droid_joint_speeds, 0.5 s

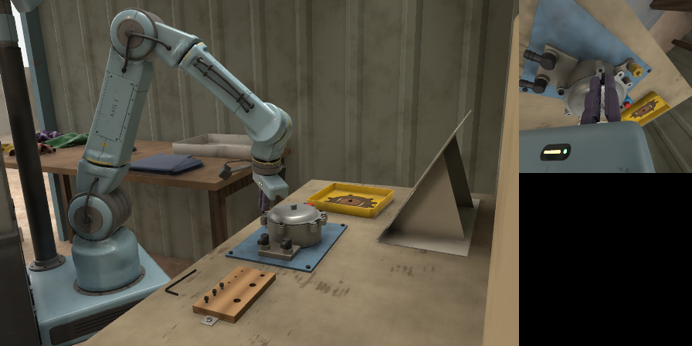R joints 37 15 -1 119 -1 64 -57, 384 -202 102, 5 25 -97, 16 95 26, 6. Torso joints 389. Base. Camera -103 -985 405, 51 83 -24, 85 -53 -4

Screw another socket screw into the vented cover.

[0.01, 0.01, 0.00, 0.03, 0.02, -0.05, -0.01, 1.00, 0.000, 0.000, 0.000, 0.000]
